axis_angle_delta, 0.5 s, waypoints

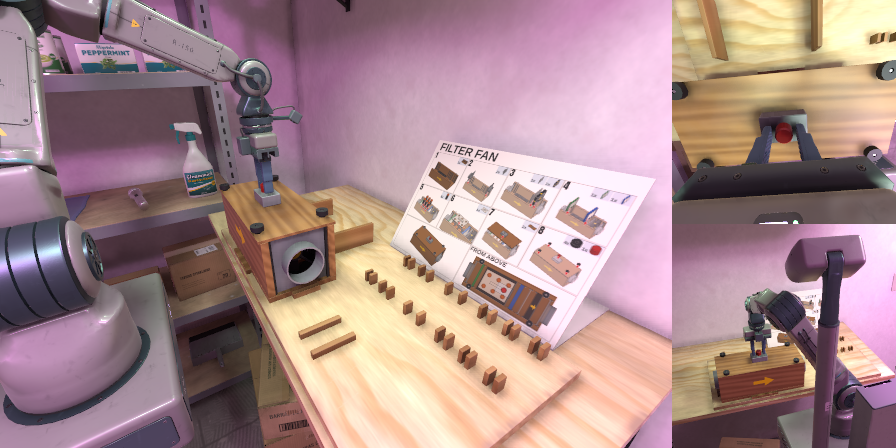R 426 217 199, 0 0 -100, -4 -100 0, 34. Base. Camera 211 -458 416, 46 78 -42, 85 -53 -4

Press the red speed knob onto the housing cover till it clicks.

position: 0.0 0.0 0.9; rotation: -0.56 0.82 0.13 0.1; gripper: 6.0
base: 0.0 0.0 0.0
